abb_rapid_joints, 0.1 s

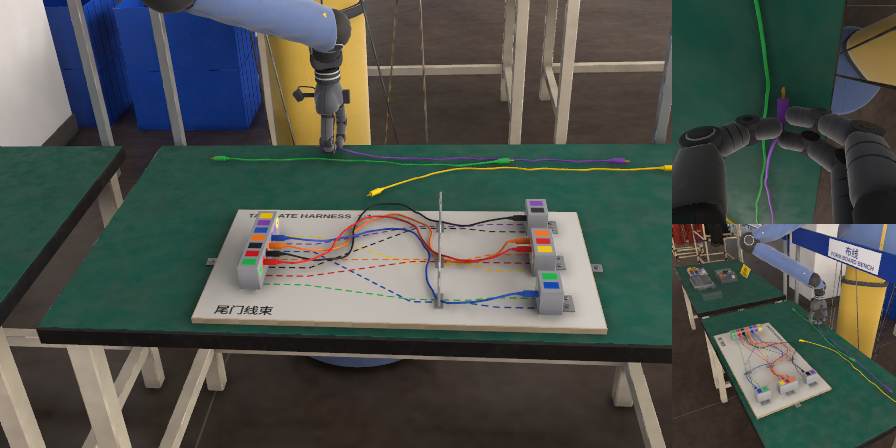R joints 57 55 -122 133 -51 -52 24, 260 -269 20, 0 0 -100, -65 76 1, 0, tips 0 -14 158, 15 11 160, -15 4 159. Torso joints 941. Base. Camera 1666 -1317 882, -68 51 -52, 62 78 -6
MoveAbsJ [57.4,54.7,-122.4,132.8,-50.7,-52.0,23.6], vmax, fine, tool0;
g_MoveTo 0.0;
Set_thumb [0.0,-13.5,157.8];
Set_index [15.2,10.7,159.7];
Set_middle [-15.2,3.8,159.0];
Set_torso [940.9];
Set_base [0.0,0.0,0.0];

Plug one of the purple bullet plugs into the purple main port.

MoveAbsJ [57.7,54.7,-122.5,133.2,-51.4,-51.9,24.4], vmax, fine, tool0;
Set_thumb [0.0,-3.1,151.7];
Set_index [15.2,0.3,154.8];
Set_middle [-15.2,-3.2,154.7];
